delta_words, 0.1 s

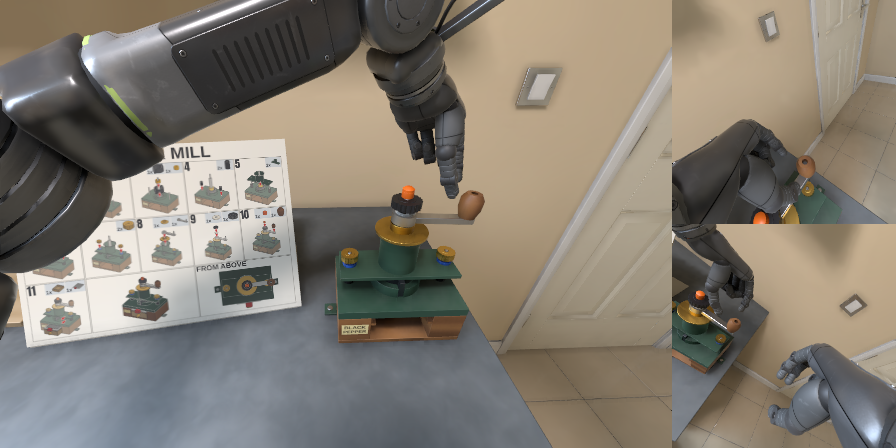R 319 60 185, 0 100 0, -1 0 100, 36, tips 15 21 124, 23 72 125, 6 72 126, -10 40 66, -21 39 60. L 160 123 314, 31 94 -15, -47 2 -88, 24, tips 15 -20 124, 15 -74 125, 7 -43 74, -10 -40 66, -22 -39 59. Base. Head 0 17. Camera 363, 0 52 85, 100 0 0

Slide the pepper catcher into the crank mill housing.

R right 0 close 1t500500500r500500499l501500500 L right 0 open 21t500517502i503482502m498492528r500500500l500500500 B500500500 E500501
